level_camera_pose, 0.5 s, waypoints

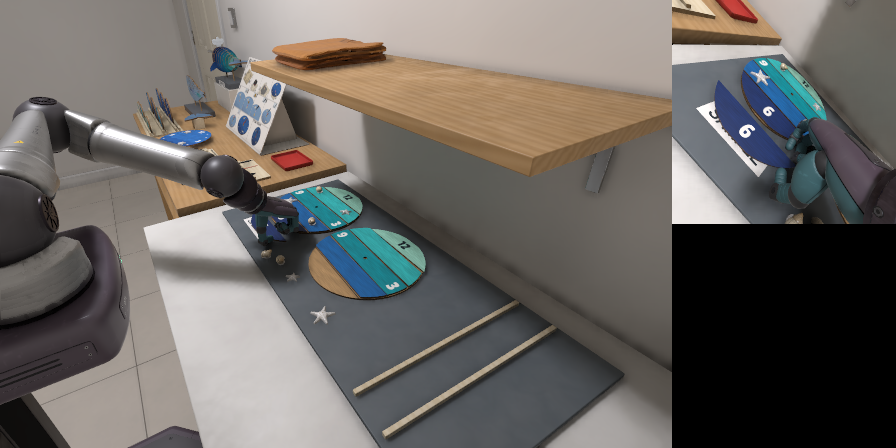R -154 486 746, 0 100 1, 70 -1 71, 17, tips 17 25 106, 17 70 107, 6 43 74, -10 40 66, -22 39 60. Base. Camera 492, -2 52 86, 100 4 0
R462621436500600501570499571017t500500500i500500500m500500500r500500500l500500500 B500500500

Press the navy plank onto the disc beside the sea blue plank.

R461622436500600500570500572009t500504500i501493501r499500500l500500499 B500499500
